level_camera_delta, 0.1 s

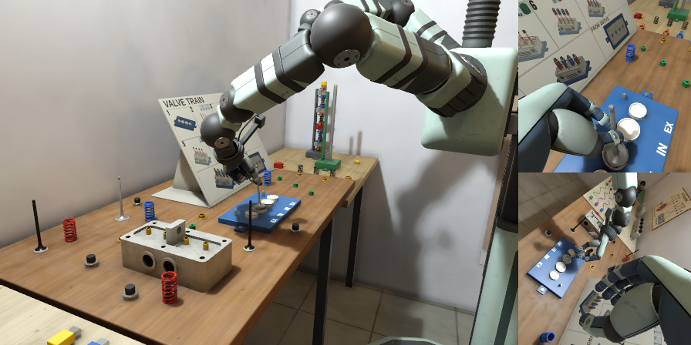R 106 48 1066, -1 100 0, -55 -1 -84, 30, tips 13 18 104, 18 61 105, 3 61 105, -10 62 102. L 1 263 848, 66 73 18, 47 -21 -86, 0, tips 13 -32 104, 14 -46 105, 5 -37 60, -8 -34 53. Base. Camera 350, 1 27 96, 100 -3 0

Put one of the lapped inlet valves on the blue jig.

R500500500500500500501t500500500i500500500m500500500r500500500 L500499500504500503500t500498499i500502500m500500500r500500500
